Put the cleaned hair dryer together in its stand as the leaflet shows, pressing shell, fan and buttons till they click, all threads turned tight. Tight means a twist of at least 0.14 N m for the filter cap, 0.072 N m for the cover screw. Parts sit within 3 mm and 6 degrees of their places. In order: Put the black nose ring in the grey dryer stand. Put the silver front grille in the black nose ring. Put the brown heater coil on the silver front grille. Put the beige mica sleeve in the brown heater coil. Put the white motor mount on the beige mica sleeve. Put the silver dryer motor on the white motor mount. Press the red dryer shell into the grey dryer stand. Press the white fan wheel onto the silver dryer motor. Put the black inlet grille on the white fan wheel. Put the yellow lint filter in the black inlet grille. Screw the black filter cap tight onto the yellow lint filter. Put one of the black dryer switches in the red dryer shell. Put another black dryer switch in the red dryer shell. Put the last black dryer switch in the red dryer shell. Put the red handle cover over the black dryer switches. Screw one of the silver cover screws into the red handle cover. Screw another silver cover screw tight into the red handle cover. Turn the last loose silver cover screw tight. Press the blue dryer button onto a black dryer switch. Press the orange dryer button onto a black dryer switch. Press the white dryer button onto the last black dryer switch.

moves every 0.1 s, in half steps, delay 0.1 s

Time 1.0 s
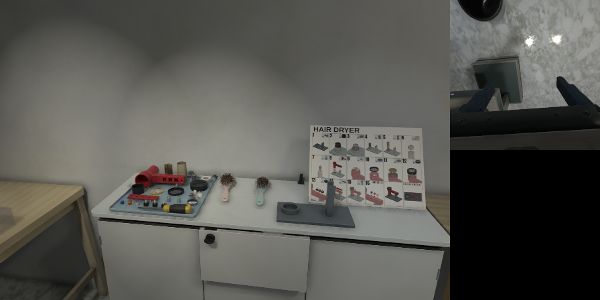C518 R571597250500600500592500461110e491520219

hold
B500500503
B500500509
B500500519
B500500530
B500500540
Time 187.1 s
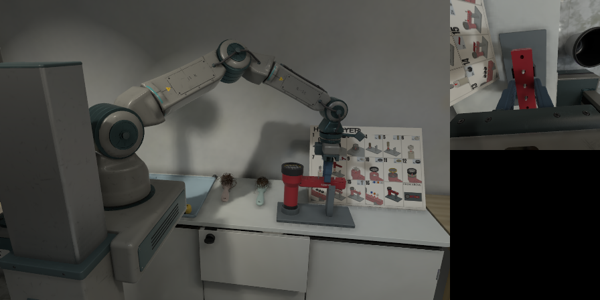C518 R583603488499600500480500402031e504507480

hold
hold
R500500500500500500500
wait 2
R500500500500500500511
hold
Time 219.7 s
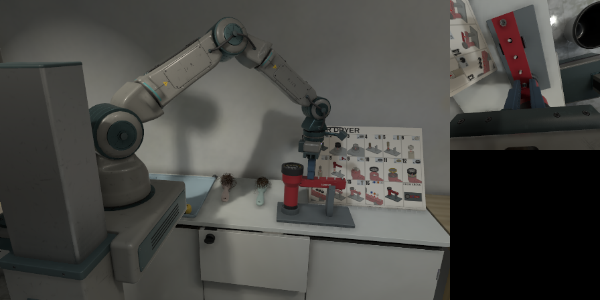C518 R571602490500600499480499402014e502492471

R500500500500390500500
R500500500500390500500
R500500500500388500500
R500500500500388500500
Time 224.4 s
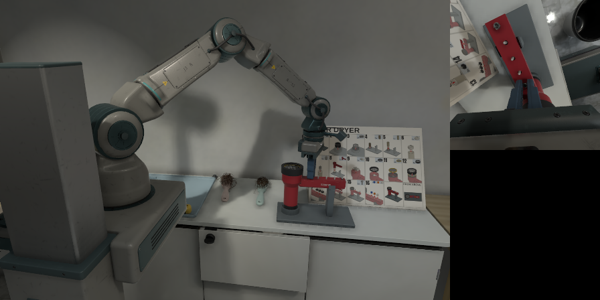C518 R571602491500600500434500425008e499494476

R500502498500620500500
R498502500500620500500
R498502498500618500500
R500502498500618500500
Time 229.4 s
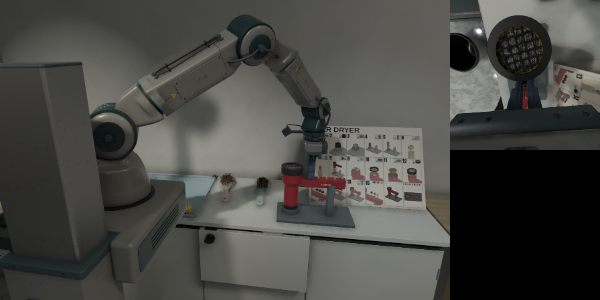C518 R571603490500600499521501598008e514493445

R500500500500506500500
R500500500500546500500
R500500500502590500500
R500500500500614500500
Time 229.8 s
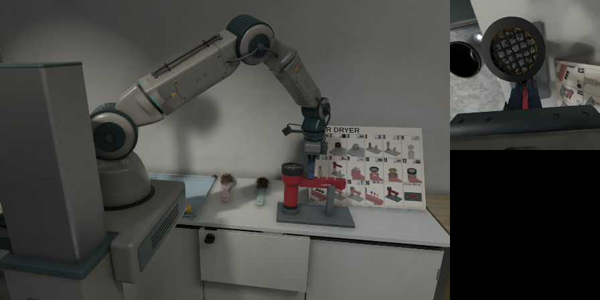C518 R571603490500600500549500587008e513493448

R500500500500618500500
R500500500500620500500
R500500500500620500500
R500500500500620500500
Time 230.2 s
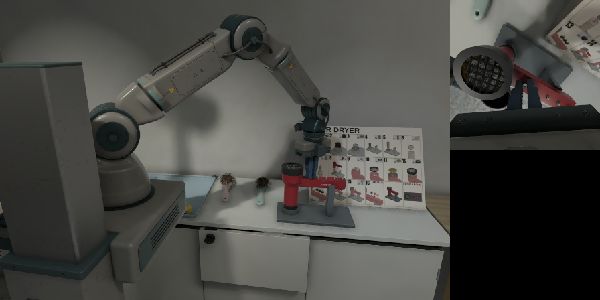C518 R571603491500600500598500522008e510491455

R500500500500620500500
R500500498500620500500
R500500498500620500500
R498500498500618500500
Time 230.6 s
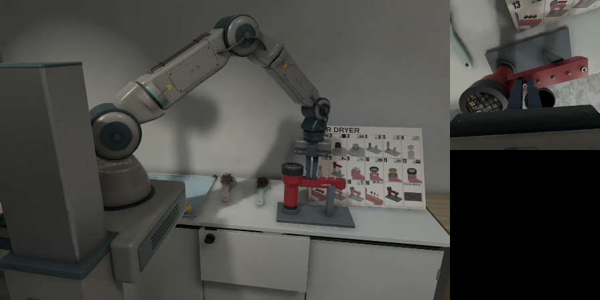C518 R571602491500600500581500442008e506491462

R498500500500618500500
R498500500500620502500
R500500500500620502500
R500500498500620502500
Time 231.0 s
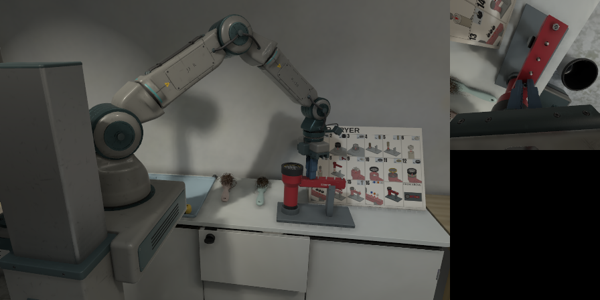C518 R571602491500600500512500401008e503492469

R500500498500620500500
R500500500500620500500
R500500500498618500500
R500500500498618500500
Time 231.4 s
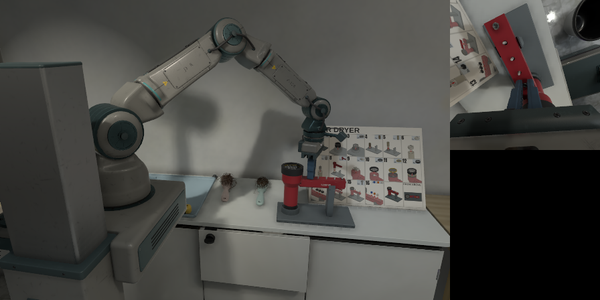C518 R571602491500600500434500425008e499494476

R500500498500620500500
R500500498500620500500
R500500498500620500500
R500500500500620500500
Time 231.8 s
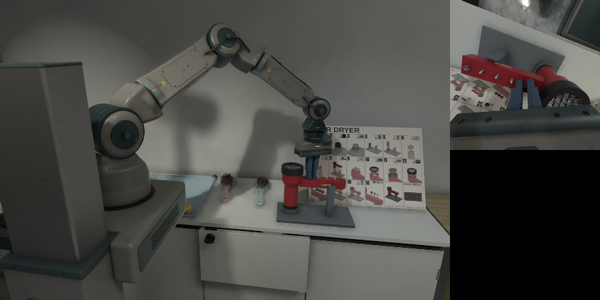C518 R571602491500600500400500499008e496497482

R500500498500620500500
R500500498498620500500
R500500498498612500500
R500500500498572500500
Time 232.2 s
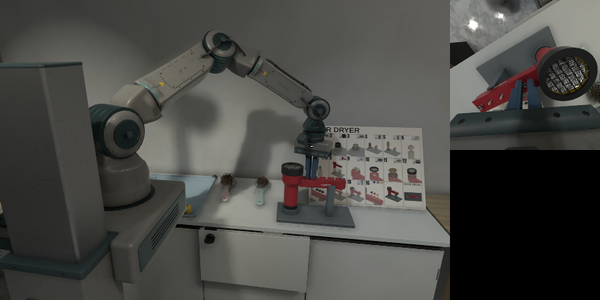C518 R571602491499600500431500573008e493501488

R500500498500530500510
R500500498500504498507
hold
hold
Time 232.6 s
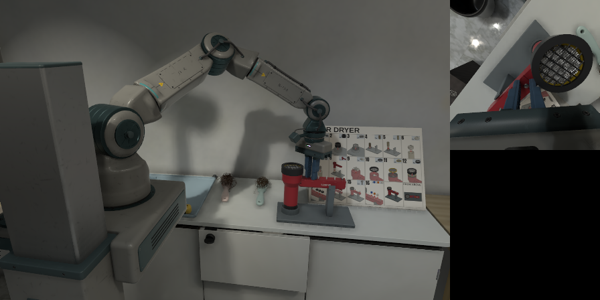C518 R571602490500600500441500581015e493502489

R500500500500492500500
R500500500500454500500
R500500500500412500500
R500500502500386500500
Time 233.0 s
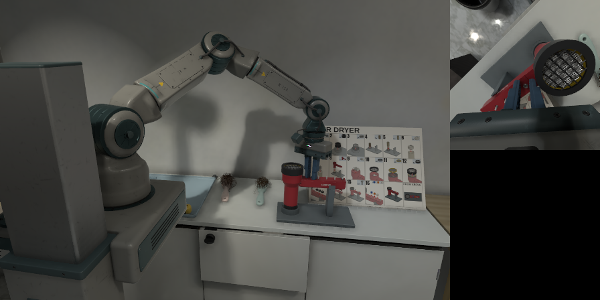C518 R571602490500600500420500560015e494500487

R500500500500380500500
R500500500500380500500
R500500500500380500500
R500500500500380500500
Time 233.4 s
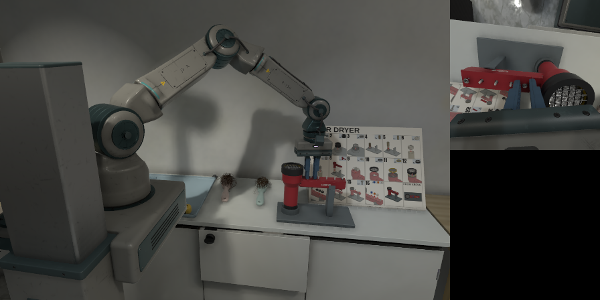C518 R571602490500600500402500480015e497496481

R500500500500380498500
R500498500500380500500
R500500500500380500500
R500500500500380500500
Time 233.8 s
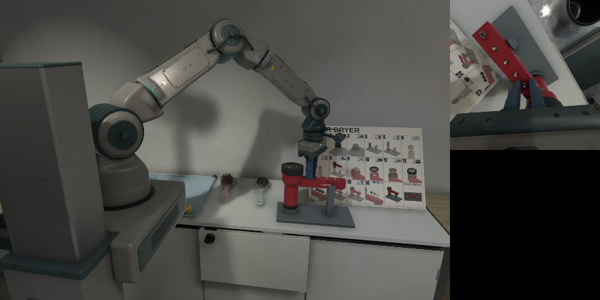C518 R571602490500600500449499414015e500493474

R500500500500382500500
R500498500500382500500
R500500500500380500500
R498500500500380500500
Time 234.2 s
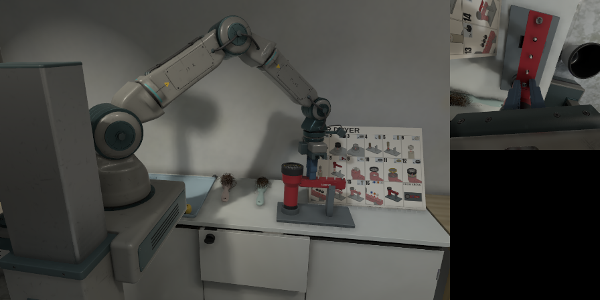C518 R571602490500600499530500405015e504491467

R500500500500380500500
R500498502500380500500
R500498500500380498500
R500500500502382500500
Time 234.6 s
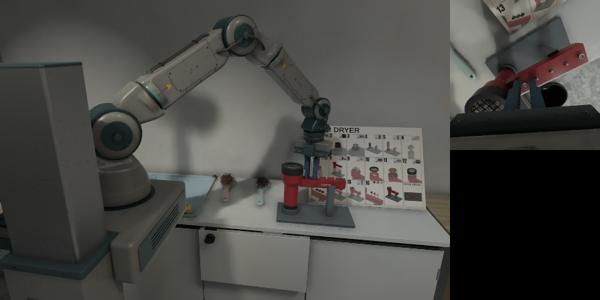C518 R571602490500600499591500459015e507491460

R500500500500382500500
R500500500500380500500
R498500502500380498500
R500500500500380500500
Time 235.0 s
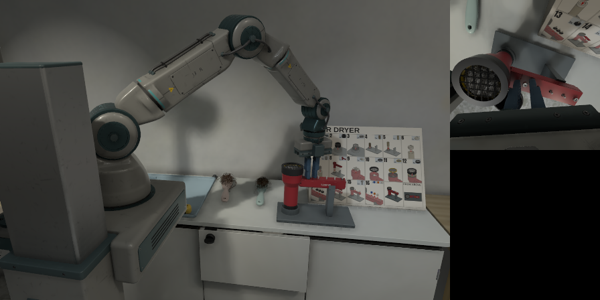C518 R571602491500600500592500540015e510491453

R500500500500380500500
R500500500500380500500
R500500500500388500500
R500500500500428500500
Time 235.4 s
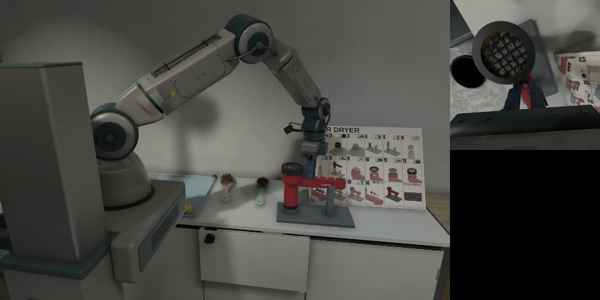C518 R571602491500600499533501594015e514493446

R500500500500472500500
hold
hold
R500500500500500500500
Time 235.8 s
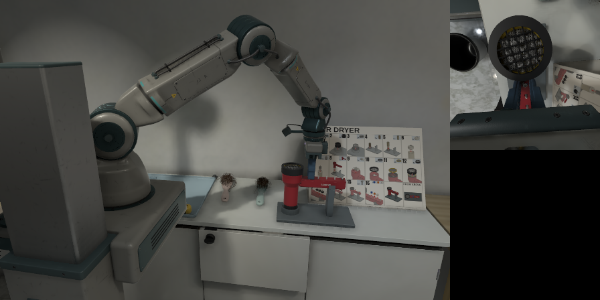C518 R571603491500600499521501598015e514494445

hold
hold
R500500500500500500485
hold
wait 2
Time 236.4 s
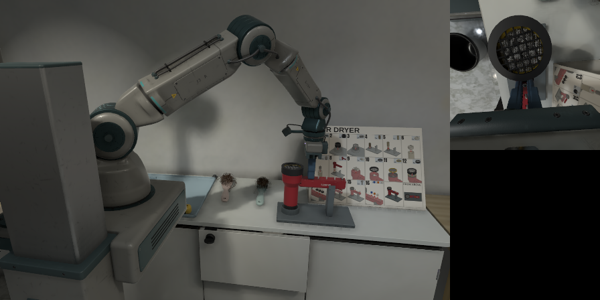C518 R571603491500600499520501598008e514494445

R500500500500526500500
R500500500500570500500
R500500500500604500500
R500500500500618500500
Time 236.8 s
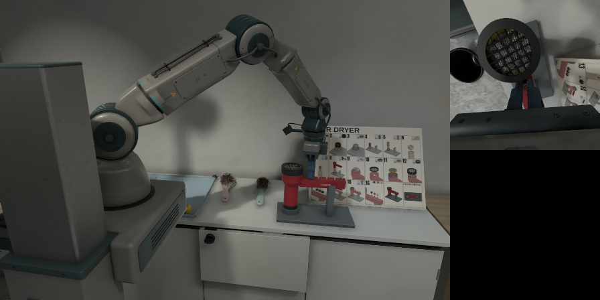C518 R571602491500600500558501582008e513493448

R500500500500620500500
R500500500500620500500
R500500498500620500500
R500500498500620500500
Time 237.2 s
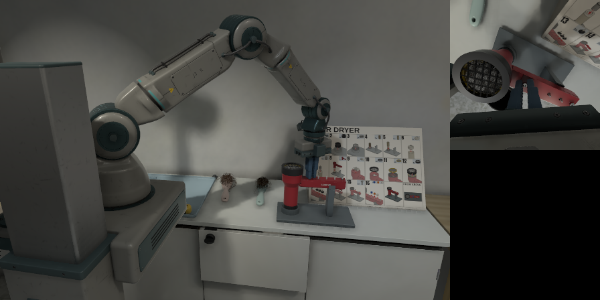C518 R571602491500600500599500511008e509491455

R500500500500618500500
R500500500498618500500
R500500500498620500500
R500500498500620500500
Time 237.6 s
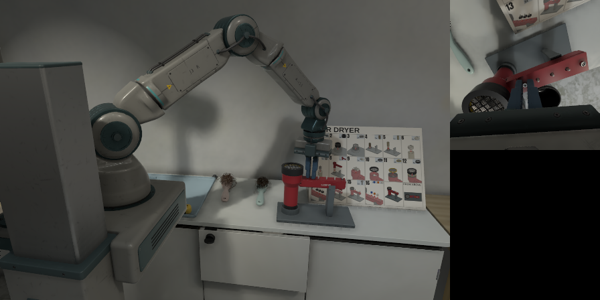C518 R571602491500600499575500434008e506491463

R498500498500620500500
R500500498500620500500
R500500500500620500500
R500500500500618500500
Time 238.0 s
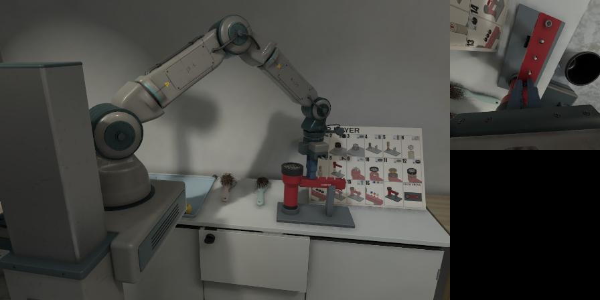C518 R571602490500600500501500400008e502492470

R498500500500618500500
R498500500500620500500
R500500500500620502500
R500502498500620502500
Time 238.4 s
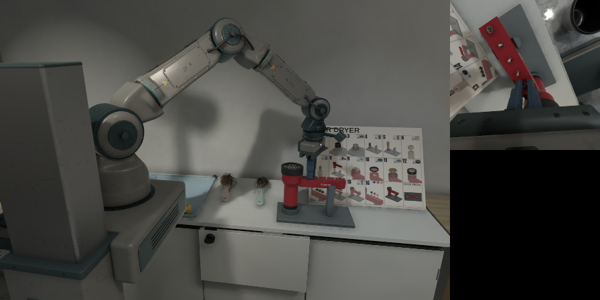C518 R571602491500600500426500432008e499494477

R500502498500620500500
R500500498498620500500
R500500498498620500500
R500502498500618500500
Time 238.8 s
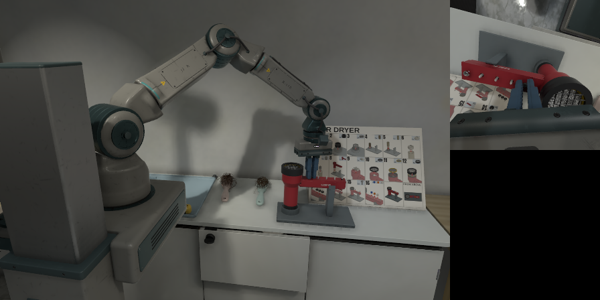C518 R571602491500600500400500509008e496498483

R500500498500618500500
R500500498498620500500
R500500500498596500500
R500500500498550500500
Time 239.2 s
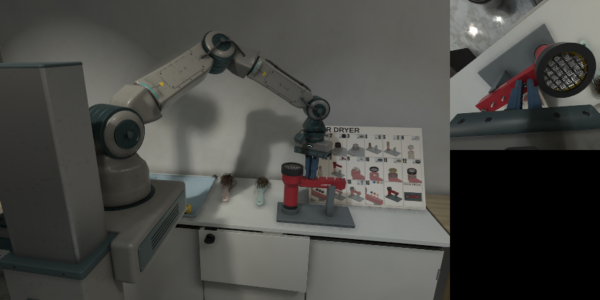C518 R571602491500600500436500577008e493502488

R500500498500514500510
R500500498500502500507
hold
hold
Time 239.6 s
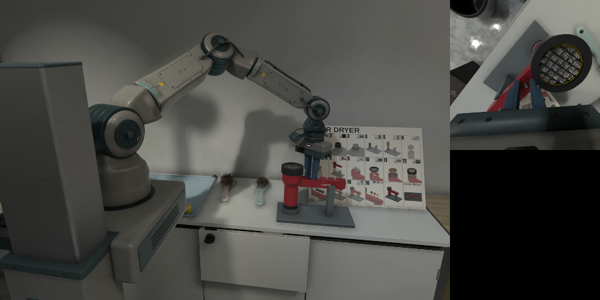C518 R571602490500600500442500581015e493502489

R500500500500474498500
R500500500500430498500
R500500500500394500500
R500500500500382500500
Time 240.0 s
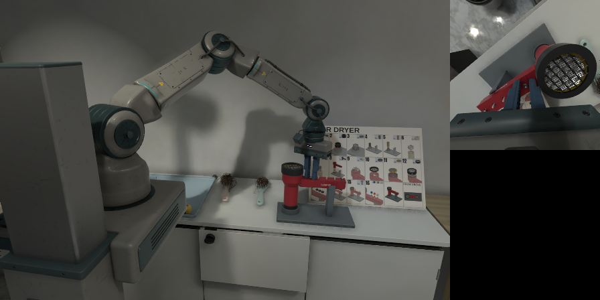C518 R571602490500600500414500551015e494500486

R500500500500380500500
R500500500500380500500
R500500500500380500500
R500500500500380500500
